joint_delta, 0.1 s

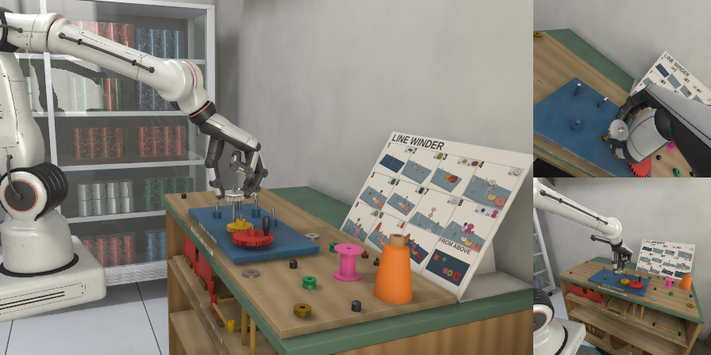R joints 35 -17 126 11 44 -48, 471 -197 128, -1 0 -100, 98 -20 0, 43, tips 22 35 176, 34 99 178, 9 98 177, -14 61 79, -31 59 72. Torso joints 290. Base. Camera -91 -1173 389, 55 81 -20, 83 -56 2

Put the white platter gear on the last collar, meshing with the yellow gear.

R500510528532459487485t502518496i498491498m500491497r500500500l501500501 B500500500
